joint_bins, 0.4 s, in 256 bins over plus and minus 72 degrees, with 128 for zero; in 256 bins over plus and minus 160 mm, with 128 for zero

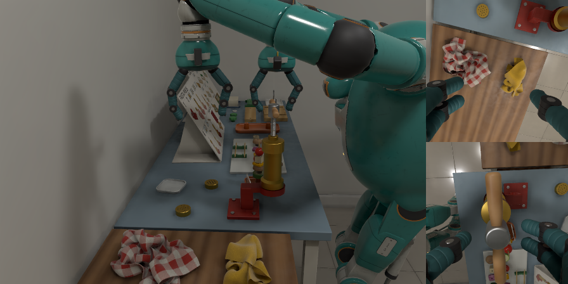R joints 123 -8 -65 52 101 -97 75, 319 262 314, 3 1 -100, 98 20 3, 57, tips 0 -38 145, 12 36 146, -12 36 146. L joints 82 86 -50 83 -82 109 -139, 452 453 347, 0 0 -100, -93 -36 0, 75, tips 0 47 145, 12 -46 146, -12 -46 146. Torso joints 483. Base. Camera 211 1127 544, 28 -89 -35, -96 -29 -4

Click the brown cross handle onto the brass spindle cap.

129 141 134 143 131 121 134 130 128 127 128 128 128 128 128 128 128 128 128 128 128 128 128 128 154 128 128 128 128 128 128 128 128 128 128 128 128 128
